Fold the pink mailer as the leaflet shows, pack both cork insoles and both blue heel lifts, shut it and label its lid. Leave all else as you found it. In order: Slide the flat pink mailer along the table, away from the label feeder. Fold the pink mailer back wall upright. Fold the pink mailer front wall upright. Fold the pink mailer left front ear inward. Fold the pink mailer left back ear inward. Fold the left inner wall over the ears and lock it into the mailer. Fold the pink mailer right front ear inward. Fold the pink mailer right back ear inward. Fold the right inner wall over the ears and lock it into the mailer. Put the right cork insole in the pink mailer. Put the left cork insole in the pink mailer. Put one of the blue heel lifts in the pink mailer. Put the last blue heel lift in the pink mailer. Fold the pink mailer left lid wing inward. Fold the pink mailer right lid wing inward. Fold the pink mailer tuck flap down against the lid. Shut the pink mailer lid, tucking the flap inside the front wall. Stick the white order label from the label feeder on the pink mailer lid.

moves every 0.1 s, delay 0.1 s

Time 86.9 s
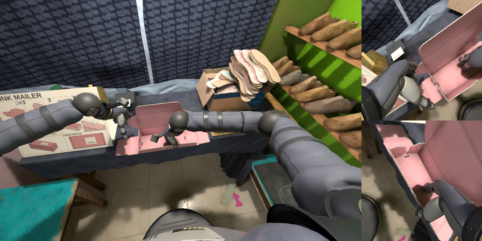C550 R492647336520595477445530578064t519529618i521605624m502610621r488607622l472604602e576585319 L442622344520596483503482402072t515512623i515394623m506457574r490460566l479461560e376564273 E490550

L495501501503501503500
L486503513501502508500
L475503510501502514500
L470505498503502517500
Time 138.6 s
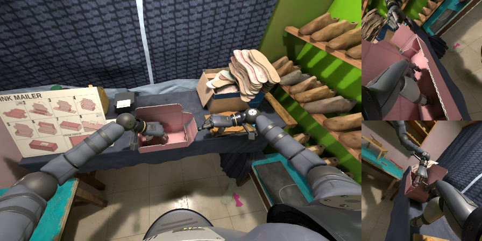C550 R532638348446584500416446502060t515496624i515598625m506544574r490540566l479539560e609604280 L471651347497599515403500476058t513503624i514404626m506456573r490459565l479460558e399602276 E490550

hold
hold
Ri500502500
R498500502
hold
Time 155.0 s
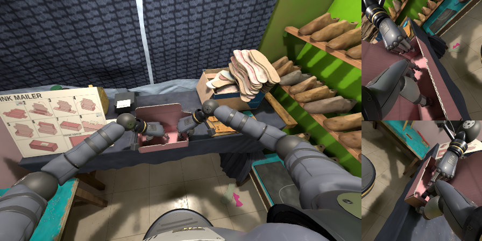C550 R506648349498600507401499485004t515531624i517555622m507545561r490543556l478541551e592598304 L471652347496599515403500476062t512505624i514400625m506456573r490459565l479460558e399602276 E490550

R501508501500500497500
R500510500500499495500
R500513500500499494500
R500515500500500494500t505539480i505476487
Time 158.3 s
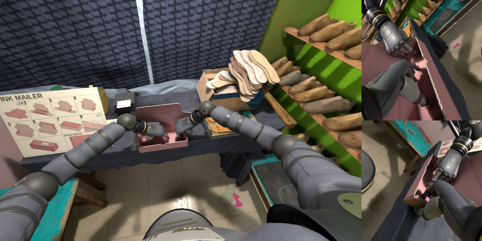C549 R504650351501599511401503485007t516526625i518551622m506545558r490543556l478541551e589599306 L471652348496599515403500476060t510504624i514401625m506456573r490459565l479460558e400602277 E490550

R499503504499500500500 L500503504499500500500
hold
hold
hold
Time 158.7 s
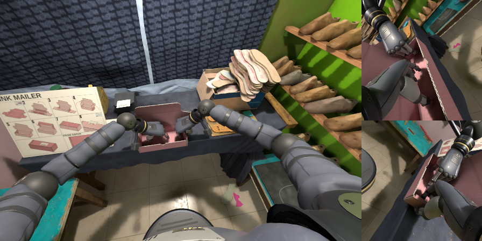C550 R504649350503599511401505484006t517527625i518551622m507546559r490543556l478541551e589598305 L471651347497599515403500476060t514504624i515402626m506456573r490459565l479460558e400602275 E490550

L499504500
hold
hold
R503513498 L498508499
R506523495497500502500 L496513497498501500500
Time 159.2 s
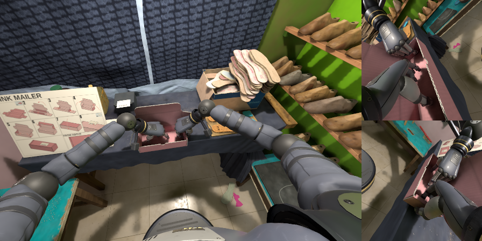C550 R504649351502599511401504484006t517527625i518551622m507546559r490543556l478541551e589598305 L471651347497599515403500476060t514504624i515402626m506456573r490459565l479460558e400602276 E490550

R507526494 L495515496
L495515498498500500500
L496515500
L496515500
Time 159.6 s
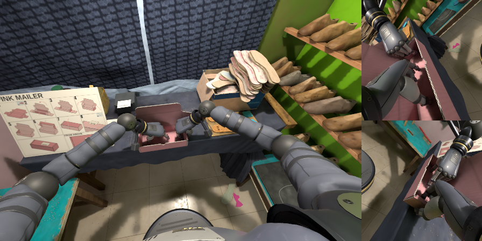C549 R504650351502599511401503484007t516526625i518551622m506545558r490543556l478541551e589599306 L471652347496599515403500476059t511502624i514401625m506456573r490459565l479460558e400602277 E490550

hold
hold
hold
hold
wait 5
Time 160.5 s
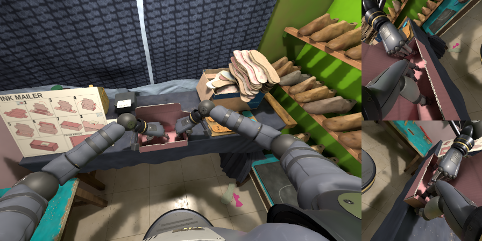C549 R504649351503599511401504484007t516526625i518551622m506545558r490543556l478541551e589599306 L471652347496599515403500476059t511502624i514401625m506456573r490459565l479460558e400602277 E490550

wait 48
R506525497t500516496i499502500
R505524498t500513497i499503501
R503524499t500512497i499505501
R502524500t500511498i499504502
R503522500i499504501m500500506
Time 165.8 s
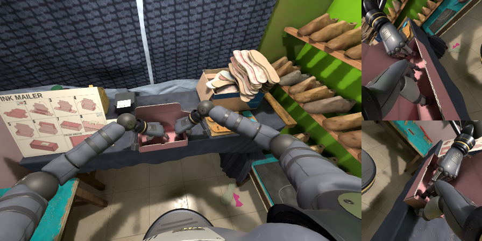C549 R503650351503599511401504484011t515524625i517555623m506545557r490543556l478541551e588599306 L471652347496599515403500476059t511503624i514401625m506456573r490459565l479460558e400602277 E490550

Rt500512498
Ri500502500m500500507r500500501l501500501
Rt501512498m500500508
hold
R504521500497499501500t501511498m500500509r500499501l500500501
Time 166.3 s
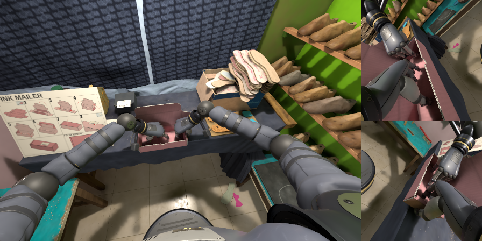C549 R503650351502599511401503484013t515523625i516558623m506544556r490543557l479541552e588599306 L471652347496599515403500476059t510503624i514401625m506456573r490459565l479460558e400602277 E490550

hold
hold
Rt500511498r500500501l501499501
Ri500501501
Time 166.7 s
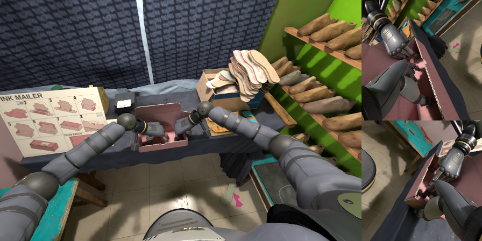C549 R503651351502599511401504483014t515522625i516558623m506544563r490543556l478541552e588600306 L471652347496599515403500476059t510503624i514401625m506456573r490459565l479460558e400602277 E490550

Rt501514497i500499500m500500502
R505517501498501498500t502521495i501493498
R506517502499501495500t502526493i502488496m500501500r500499501l500501499
R506517502499501492500t502526493m500501498r500499500
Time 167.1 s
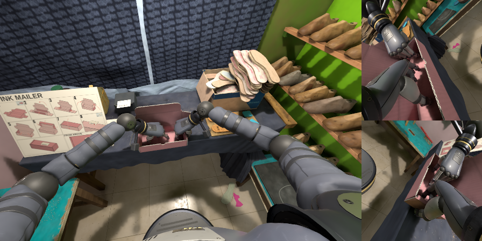C549 R503652351504599512402506483010t515524625i517554622m506544566r490544556l479541553e587599306 L471652347496599515403500476059t510503624i514401625m506456573r490459565l479460558e400602277 E490550

R506516501499501490500
R506515501499501492500i500498499m500500498r500499500l500500499
R506514501498501495500
R505515501498501498500
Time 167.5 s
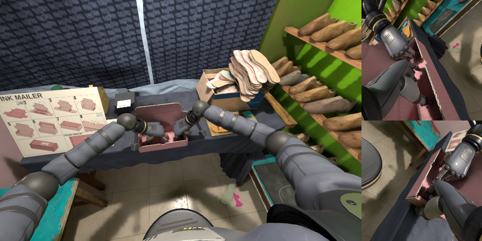C549 R505652351516598513403518484003t515529624i518549620m506545564r490544555l478541551e585598308 L471652347496599515403500476059t511503624i514401625m506456573r490459565l479460558e400602277 E490550

R505516501
R505517501i500498500l500501500
Rr500500501
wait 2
R504515501t501514496
R502512501498500500500t500504499i500499500
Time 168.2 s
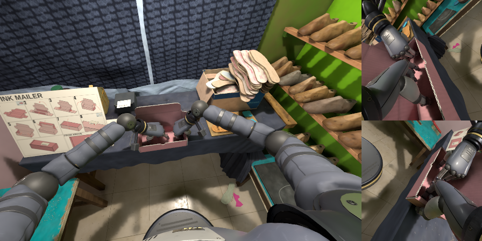C549 R504652351517598513403519484003t515529624i518549619m506545563r490544555l478542551e584598309 L471652347496599515403500476059t511503624i514401625m506456573r490459565l479460558e400602277 E490550

R500508500498500501500t500499500i500501500
R499503500498500502500t500498500i500503501
R499496501498500504500t500498500i499505501r500500499
R500489501498500505500t500496500i499507502m500500501r500500499
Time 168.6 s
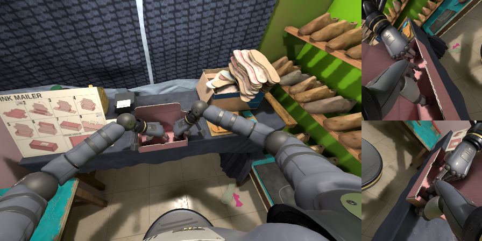C550 R504652350515598511403517484007t514526624i518550620m506545563r490544556l478542551e585598308 L471651347497599515403500477059t511503624i514402625m506456573r490459565l479460558e399602276 E490550

R500486502499500506500t500492500i498516504m500499505r500498503l500499501
R500489502499500505500i498517505m500499504l501497504
R500495502499500503500t501496500i499515504m500499507r500498507l501498506
R500500502t501500500i499509502m500500505r500499504l501499504
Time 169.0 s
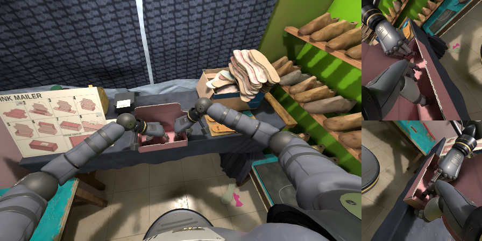C549 R504646350508599510402509484022t514519624i516567624m506544567r490542558l478540553e587597307 L471651347497599515403500477059t511503624i514402625m506456573r490459565l479460558e399602276 E490550

Rm500500505
Rt500501500i499503500r500500502l500500502
Rm500500502
Ri500501500m500500502r500500502
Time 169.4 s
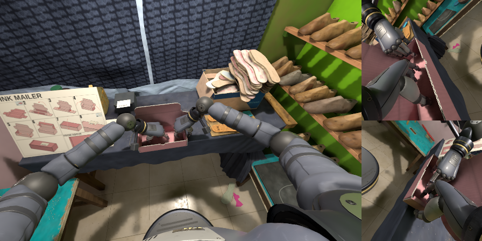C549 R504646350507599510402509483025t515519624i515574625m506543573r490541563l478540558e587597307 L471651347497599515403500477059t511503624i514401625m506456573r490459565l479460558e399602276 E490550

Rr500500502l501500501
R500503502l501500501
Rr500500502
Rr500499501
Rr500499501l500499501
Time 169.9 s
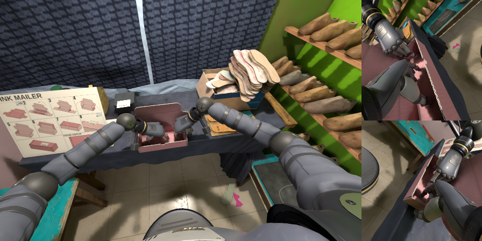C549 R504647350507599510402509483025t515519624i515574626m506543574r490540566l479539559e587597307 L471651347497599515403500477059t511503624i514401625m506456573r490459565l479460558e399602276 E490550

hold
R499498502500500501500
R499491502499500502500
R500484503499500503500
R501480504499500503500
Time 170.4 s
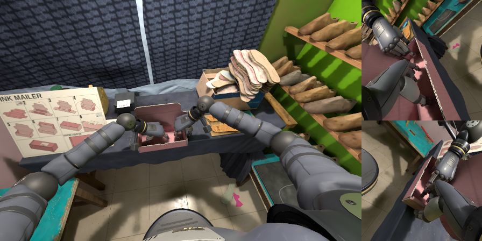C549 R504643351504599510402506483025t515519624i515574626m506543574r490540566l479539560e588596307 L471651347497599515403500477059t511503624i514402625m506456573r490459565l479460558e399602276 E490550

R497481503499500503500
R491485503
R487492502
R488500501
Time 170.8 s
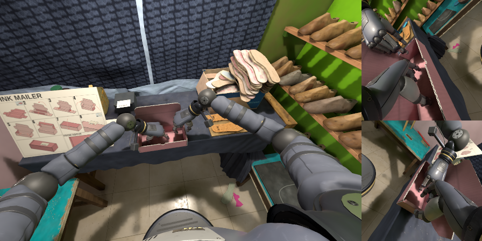C549 R502636351502600509401503483025t515519624i515574626m506543574r490540566l479539560e588595308 L471651347497599515403500477059t511503624i514402625m506456573r490459565l479460558e399602276 E490550

R492504501
R496505502
R499506503
R499506502
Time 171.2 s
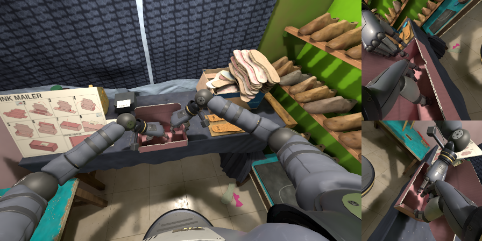C549 R499637351502600509401503483025t515519624i515574626m506543574r490540566l479539560e586595309 L471651347497599515403500477059t511503624i514402625m506456573r490459565l479460558e399602276 E490550

R500508502
R500511502
R500513502
R500515502
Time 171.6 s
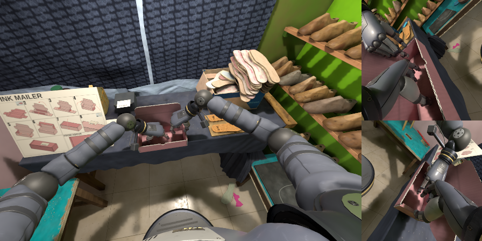C549 R499637351502600510401504484026t515518624i515574626m506543574r490540566l479539560e586596310 L471652347497599515403500477059t511503624i514401625m506456573r490459565l479460558e399602276 E490550

R501516502499500500500
Rt501503501
hold
Rt501504501
hold
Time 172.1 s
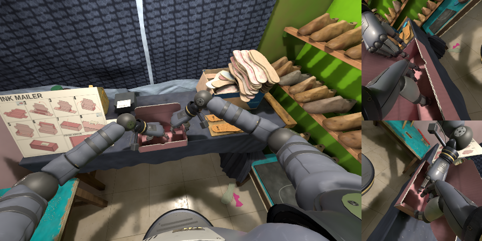C549 R499638352503599510401505484026t515518624i515574626m506543574r490540566l479539560e585596310 L471652347497599515403500476059t511503624i514401625m506456573r490459565l479460558e399602277 E490550

R500510502
R500504502
R498501502t501504501
R495501501t501503500
R494503501
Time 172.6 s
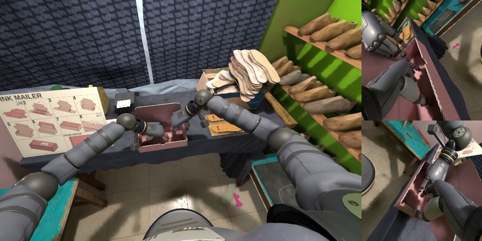C549 R499637351503599510401504484026t515518625i515574626m506543574r490540566l479539560e585595310 L471651347497599515403500477059t511503624i514402625m506456573r490459565l479460558e399602276 E490550

R496506501e499499500
R497509501t500506499
R498512501
R498514501t500508499
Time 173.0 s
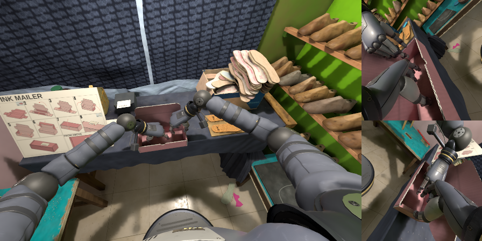C549 R498638351503599510401504484029t515515625i515574626m506543574r490540566l479539560e585595310 L471652347497599515403500477059t511503624i514402625m506456573r490459565l479460558e399602276 E490550

R498516501t501510499
R498516501
Rt501512500
hold
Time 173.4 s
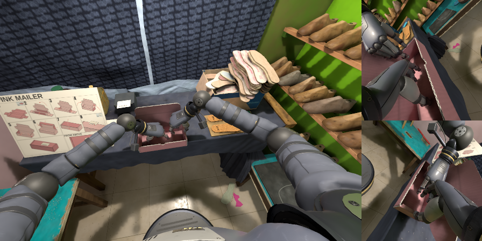C549 R498638352504599511401505484029t514515624i515574626m506543574r490540566l479539560e585595311 L471652347497599515403500476059t511503624i514402625m506456573r490459565l479460558e399602277 E490550

Rt502514500
Rt502514499
R498513502t502515499
R498508502t502516499
R498503502t502516498
R498499501t502516498
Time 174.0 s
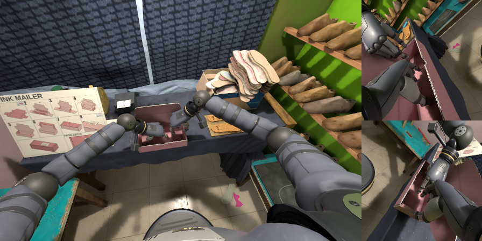C549 R499638352504599510401506484027t515517625i515574626m506543574r490540566l479539560e585595311 L471652347497599515403500477060t511504624i514402625m506456573r490459565l479460558e399602276 E490550

R497498501
hold
hold
R499502502t499494501
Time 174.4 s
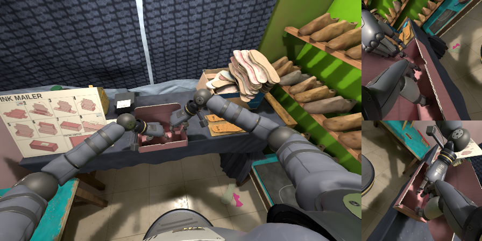C549 R498637351503600509401504484013t517531623i515574626m506543574r490540566l479539560e585595310 L471652347497599515403500477060t511503624i514402625m506456573r490459565l479460558e400602276 E490550

Rt499489501
Rt499489501
Rt499493501
R500501502
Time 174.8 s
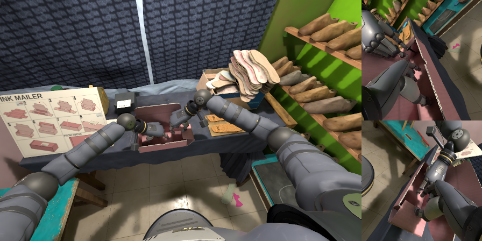C549 R498637351502600509401504484021t516523624i515574626m506543574r490540566l479539560e585595310 L471652347497599515403500477059t511503624i514401625m506456573r490459565l479460558e400602276 E490550

hold
hold
hold
R503499502499500504500t500493500i500507500
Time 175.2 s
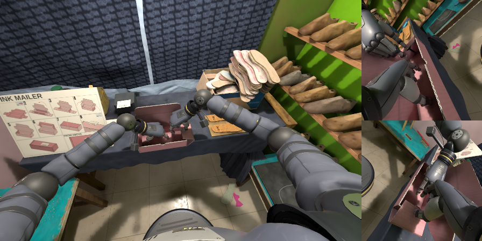C549 R499636351502600509401504484025t515519625i515574626m506543574r490540566l479539560e585595310 L471652347497599515403500477060t511503624i514402625m506456573r490459565l479460558e400602276 E490550

R508496503498500508500t500492500i500508500
R515494503497500513500
R520494503497500516500
R525498504496500519500
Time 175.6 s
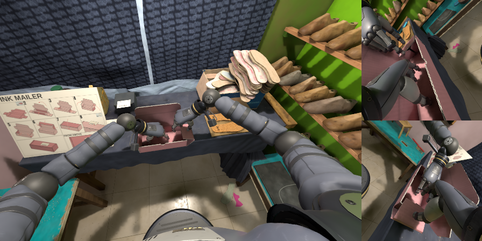C549 R504633351485599506402486484036t515512625i515582626m506543574r490540566l479539560e593597304 L471652347497599515403500477060t511503624i514402625m506456573r490459565l479460558e400602276 E490550

R528502504495500520500
R527506504495501520500
R523509504495502520500
R515513503496501520500
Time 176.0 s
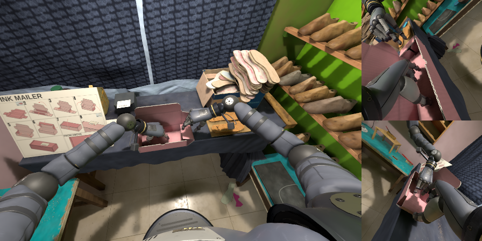C549 R514634352456590501411456487036t515512625i515582626m506543574r490540566l479539560e600602294 L471652347497599515403500477060t511503624i514402625m506456573r490459565l479460558e399602276 E490550

R508516503497501520500
R503517502497501517500
R501516502498501513500
R496511501498501508500
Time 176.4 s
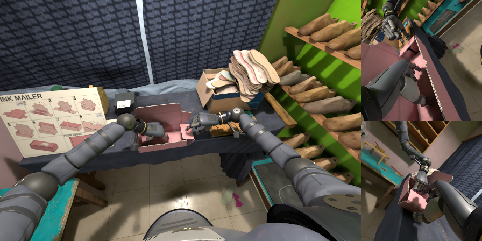C549 R516640352434575499425435490036t515512625i515582626m506543574r490540566l479539560e596610288 L471652347497599515403500477060t511504624i514402625m506456573r490459565l479460558e399602276 E490550

R491506501499500504500
R488504500499500502500
R486502500
R487500500500500501500e497501503
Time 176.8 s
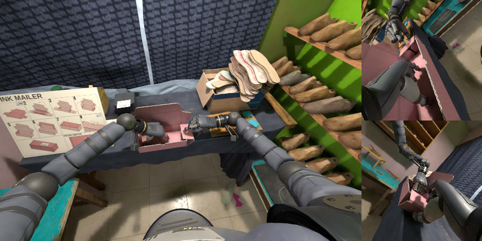C549 R512641351431572498428431491036t515512625i515582626m506543574r490540566l479539560e593612288 L471652347497599515403500477060t511503624i514402625m506456573r490459565l479460558e400602276 E490550

R489497501
R491495501
R491495501
R491494501500499501500t500501499
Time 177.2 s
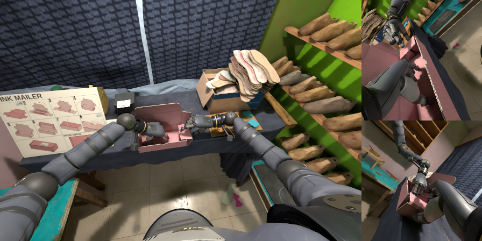C549 R508639351430572498429431491038t515510625i515582626m506543574r490540566l479539560e592612288 L471652347497599515403500477060t511504624i514402625m506456573r490459565l479460558e399602276 E490550

R491494500500498502500
R492496500500498502500
R493498501500499502500
R496499501t500503500
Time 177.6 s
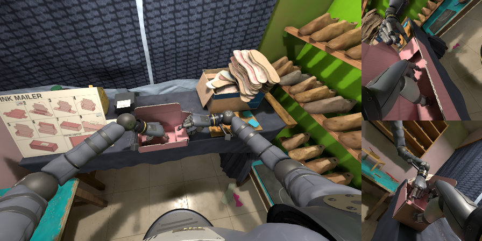C549 R504636350428570497431429489038t515509624i515582626m506543574r490540566l479539560e590612289 L471652347497599515403500477060t511504624i514402625m506456573r490459565l479460558e399602276 E490550

hold
R499501502t500504500
hold
hold
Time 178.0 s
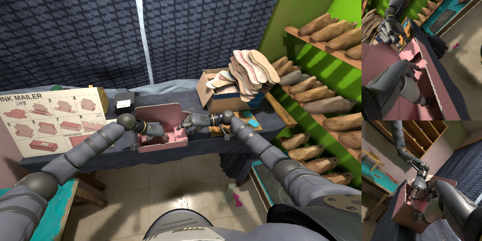C549 R504636350428569497431428489037t515510624i515582626m506543574r490540566l479539560e590612289 L471652347497599515403500477060t511504624i514402625m506456573r490459565l479460558e399602276 E490550

hold
Rt500504501
R498501502
hold
hold
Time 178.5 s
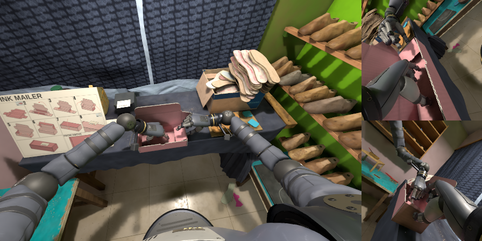C549 R504636350428569497431428489036t515511625i515582626m506543574r490540566l479539560e590612289 L471652347497599515403500477060t511504624i514402625m506456573r490459565l479460558e399602276 E490550

hold
R499503502500500499500t500499500i500492500
R499503502500500497500i500488500
R499504502501500494500i500488500
R500505502501500492500i500494500
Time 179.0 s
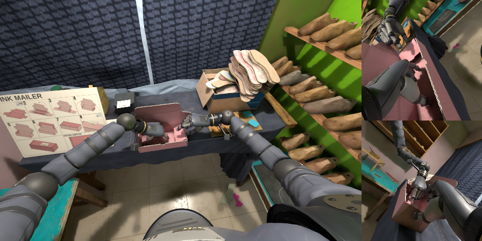C549 R504637350430572497429430488033t515511625i515574626m506543574r490540566l479539560e591611290 L471652347497599515403500477060t511504624i514402625m506456573r490459565l479460558e399602276 E490550

R500505502501500491500t500505499i500499499m500500499r500500499l500501499
R499505501501500489500t501508499i501498499m500500497r500500497l501500497
R497504501502500487500
R496503501502500486500t501509499i501495499m500500497r500500497l501500497
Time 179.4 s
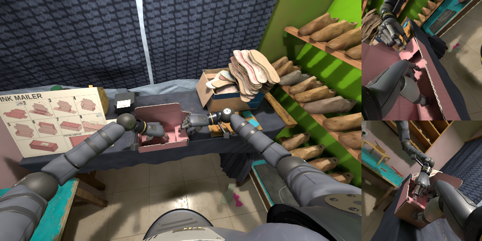C549 R505639350442581499419442487028t515514624i516569625m506543572r490540564l479539558e594608292 L471652347497599515403500477060t511504624i514402625m506456573r490459565l479460558e399602276 E490550

R496503501502499485500i500495499m500500497r500500497l500500498
R496504501503499483500t500507500m500500497l500501498
R495505501503500484500t500506500i499497500m500500497r500501498l500501498e502485515
R495505501502500485500t500506500i500496500m500500497
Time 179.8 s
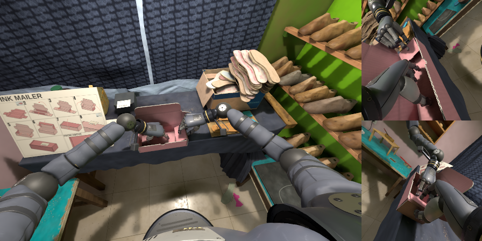C549 R504640350462593502408463484019t515520624i516565624m506543569r490540561l479539555e595602298 L471652347497599515403500477060t511504624i514402625m506456573r490459565l479460558e399602276 E490550

R497506502502500486500t500507499i500495500r500501498l500501498
R497506502502500487500t501508499i501493499m500501497r499501498
R497507501502500488500t501508499i501493499r499501497l500501498
R496508501502500489500t501508499i501493499m500501498l500501498
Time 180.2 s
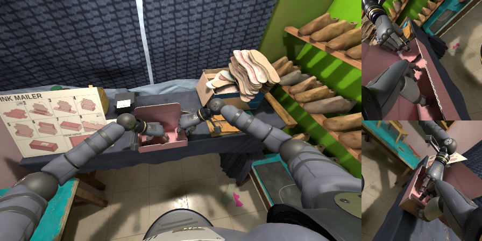C549 R504642350480598505403481484013t515524624i516561624m506544566r490541559l479541553e594599302 L471652347497599515403500477060t511504624i514402625m506456573r490459565l479460558e399602276 E490550

R496509501501500490500t500508499m500501498r500501498
R497510501501500492500t500509498i500496499
R498511501500500494500t501508499i500498500r500501499
R498513501500500496500t501505499i499501500
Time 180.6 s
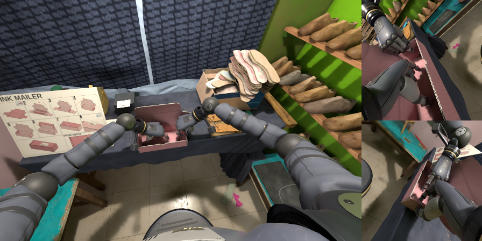C549 R504645350495600508401497484009t515527624i517555623m506545563r490542557l478542552e591597305 L471652347497599515403500477060t511504624i514402625m506456573r490459565l479460558e399602276 E490550

R498513501t501503500i499503501m500500502r500500501l500500501
R498512501500500499500t501501500i499503501m500499503r500500502l501499502
Ri499503501m500499504r500499503l501499503
Rt500501500m500499505r500499503l501499503
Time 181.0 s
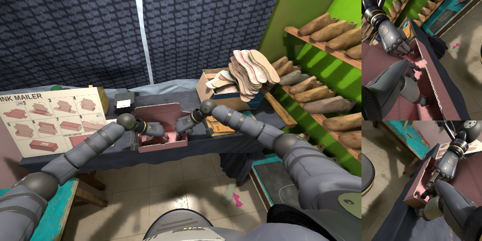C549 R504648350499600509401500484012t515525624i516559625m507545564r490542558l478541553e590598305 L471652347497599515403500477060t511504624i514402625m506456573r490459565l479460558e399602276 E490550

Rt500501500i500501500m500499505r500499503l500499503
Rm500499505r500499503
Rl500499502
Rt500505499i500497499m500500503r500500502
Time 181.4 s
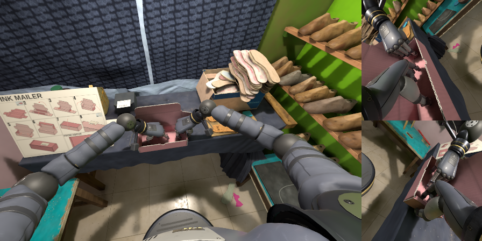C549 R504649350499600509401500484013t515524625i516561625m507543569r490541562l478540556e590598305 L471652347497599515403500477060t511504624i514402625m506456573r490459565l479460558e399602276 E490550

Rt501518496i502485495m500500501
R501503502t503529490i505475489m500500498r500501498l500501499
R501502502499500501500t503529490m500500497l501501498
R502501503499500502500t504531489i504481491
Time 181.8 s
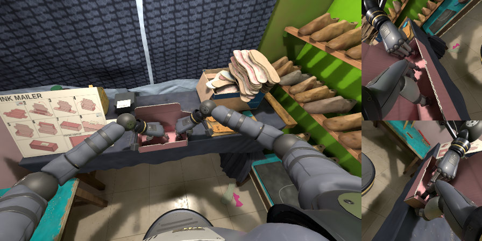C549 R504649350499600509401500484006t515527624i517552623m507544570r490542562l478540556e590598305 L471652347497599515403500477060t511503624i514402625m506456573r490459565l479460558e399602276 E490550

R503501503499500503500t503532488m500500497r500500498l501501498
R503501503499500504500t504533487i503484492m500500497l500500498
R504500503498501506500t504534486i503483491m500500497r500500498l500500498
R504500503498501509500i504482490m500500497r500500498l500500498
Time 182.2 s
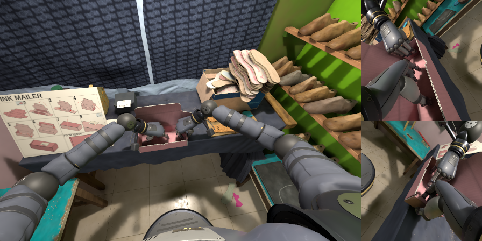C549 R505649350496600509402498483005t515528624i517550622m506547570r490543560l479541554e591599304 L471652347497599515403500477059t511503624i514401625m506456573r490459565l479460558e400602276 E490550

R505499503497501512500t505534485i504481489m500499498
R506499504497501515500t505535484m500499498r500500498l500501499
R506499504497501516500t506536483i504481489m500498498
R506499505497501516500t506538482i504481488m500497497
